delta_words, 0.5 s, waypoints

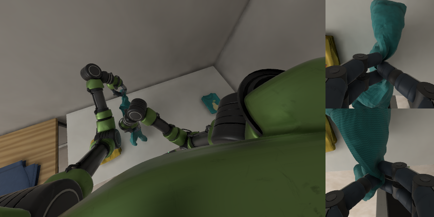R -172 642 166, 0 100 0, 92 0 40, 0, tips 0 -6 146, 12 6 148, -12 5 146. L -284 630 411, 0 100 0, 92 0 38, 0, tips 0 6 145, 12 -6 148, -12 -2 145. Base. Camera 1045, 0 90 43, 100 0 0

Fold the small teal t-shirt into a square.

R right 20 down 20 away 5 tipaway 0t500527483i500476487m500481489 L right 20 down 20 away 10 cw 1 open 1t500475485i500523487m500516491 B500499500
